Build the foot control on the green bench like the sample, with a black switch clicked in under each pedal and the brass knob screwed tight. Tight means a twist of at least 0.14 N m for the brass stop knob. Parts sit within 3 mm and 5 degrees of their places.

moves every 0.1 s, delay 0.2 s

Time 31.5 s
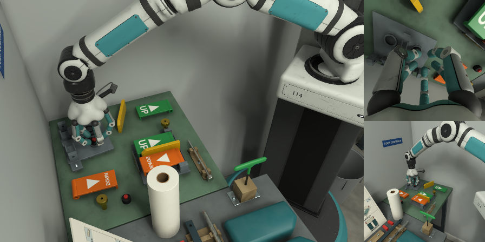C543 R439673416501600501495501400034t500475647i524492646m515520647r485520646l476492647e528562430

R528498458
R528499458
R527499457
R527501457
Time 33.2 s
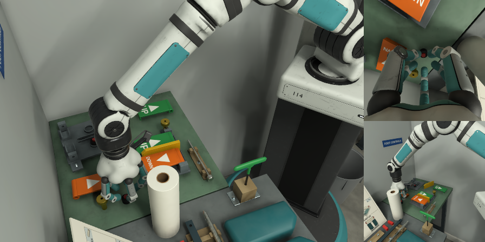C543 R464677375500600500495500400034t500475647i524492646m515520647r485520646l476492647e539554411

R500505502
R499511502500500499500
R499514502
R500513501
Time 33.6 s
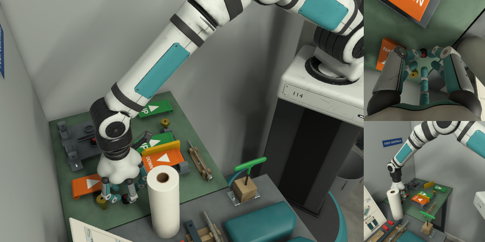C543 R464679375501600500495500400034t500475647i524492646m515520647r485520646l476492647e538556411

R501512501
R501510500
R501506500
hold
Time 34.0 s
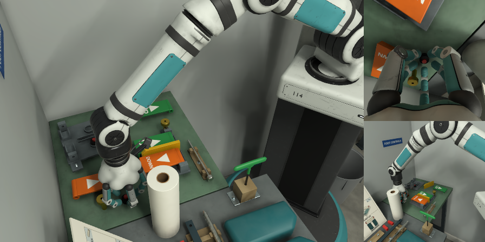C543 R464685375501600500495500400034t500475647i524492646m515520647r485520646l476492647e536559410

hold
Rt500502500i499501500m498498500r501499500l502501500
Rt500505500i496502500m496496500r503496500l505502500
Rt500505500m496495500
Rt500505500i495501500m497495500r503496500l505501500
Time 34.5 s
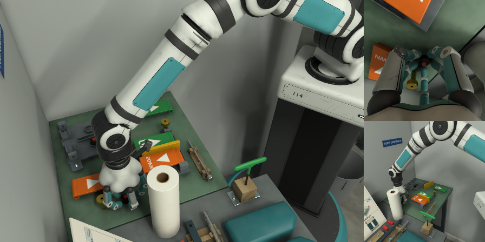C543 R464686375501600500495500400032t500476647i523493646m514519647r486520647l477493647e536560410

Rt500504500i495501500r503496500l504501500
Rt500503498i496501498m497496497r502497498l505501497
Rt500512493i484505490m488484488r510486490l518506489
Rt500521486i473509480m482475478r517477480l529509479
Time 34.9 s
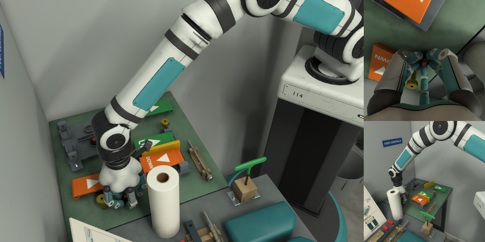C543 R464686375501600500495500400022t500481647i518494647m511515648r489515647l482494647e536560410

Rt500523485i471510478m480473475r518475477l531510476
Rt500526482i468511474m478470470r520472473l535511471
Rt500527480i466511471m477469467r521470470l537512468
Rt500527480r522470469l537512467
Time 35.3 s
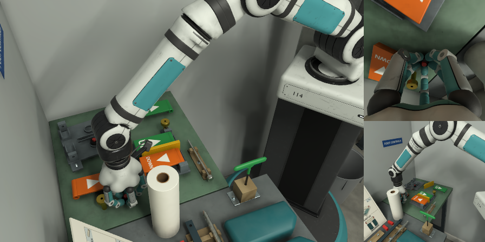C543 R464686375501600500495500400017t500483645i515495644m510513645r490514645l484495646e536560410

hold
R500498501t500528480i466511470m476468466r522469468l538512466
R500491501
R500482502
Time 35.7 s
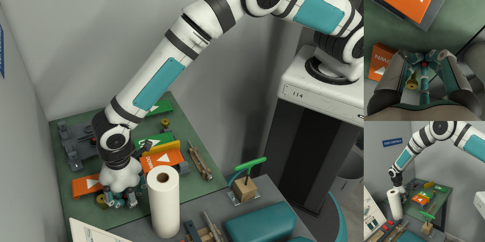C543 R464686375501600500495500400017t500484645i515495644m510513645r491514645l484495645e536560410

R497474507500502500500
R492469516500506500500
R485475529500511500500
R478485540500514500500
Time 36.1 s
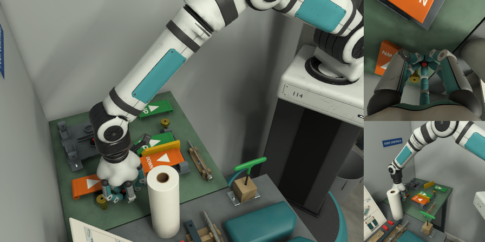C543 R463677378501600500492500400017t500484645i515495644m510513645r491514645l484495645e538554413

R475493545500516500500
R475497545500516500500
R475499545500516501500
R475499545500516501500
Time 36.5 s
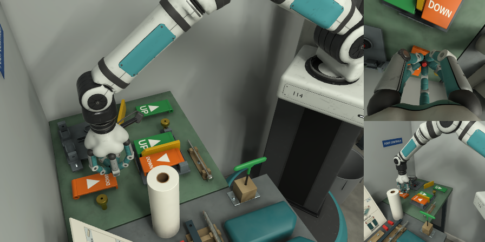C543 R452672395501600500471500404017t500484645i515495644m510513645r491514645l484495645e534555422

R475499546501516500500
R475500546501517500500
R475501545500517501500
R476503544500516501500
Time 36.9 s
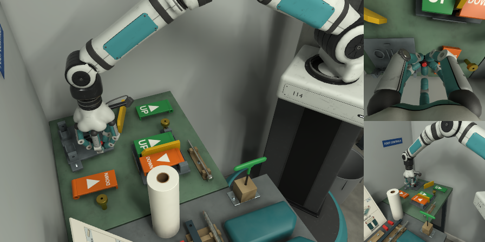C543 R440672415501600500448501415017t500484645i515495644m510513645r491514645l484495645e528562431

R478509541500515500500
R480514536500514500500
R486512526501510501500t500528479m475468465r521468468l538512465
R492508517501507501500
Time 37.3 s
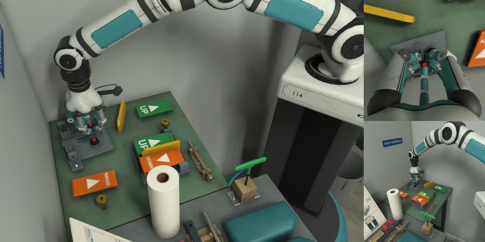C543 R429675434501600499429500430017t500484645i515495644m510513645r491514645l484495645e522574440

R497503508
R500500502
hold
hold
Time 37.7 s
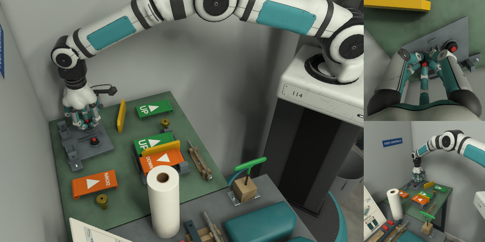C543 R426679440500600500423500437017t500484645i515495644m509513645r490514645l484495645e520578441

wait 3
R501503501
R500508501
R500510501
R501508500i466510471
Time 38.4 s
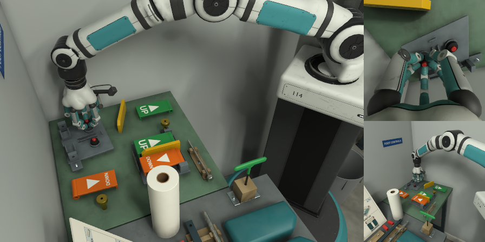C543 R426680440500600500423500437017t500484645i515495644m509513645r490514645l484495645e520579441

R501508500
R501510500
R501509500
Ri465511468m476468465r522469467l538512466
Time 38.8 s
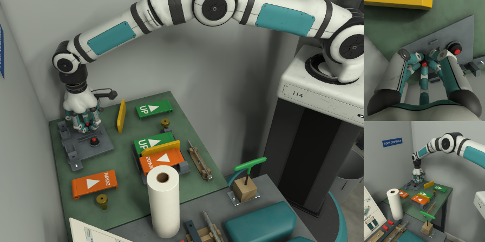C543 R425683440500600500423500437016t500484645i515495644m509513645r490513645l484495645e519581441

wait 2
R501503500t500524484i470510476m479472473r519474475l533511474
R501498500t500516490i479507486m485480484r513481485l523508484
R501497500t500506497i492502496m494493496r505493496l509503496
Rt500500499i499500500m499500500r500499500l501500500
